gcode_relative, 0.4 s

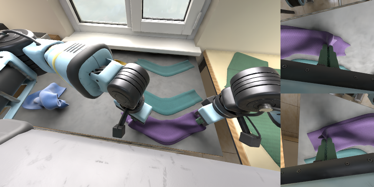R 370 -207 224, -1 0 -100, -48 88 0, 3. L 346 51 221, 0 0 -100, 41 91 0, 3. Base. Head 9 57. Camera 228 10 589, 53 8 -84, 15 -99 0

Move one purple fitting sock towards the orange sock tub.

T1 G91 G1 X12.9 Y0.4 Z-24.5 A0.0 B0.0 C0.0 S0.3
T2 G91 G1 X12.9 Y0.0 Z-24.4 A0.0 B0.0 C0.0 S0.6
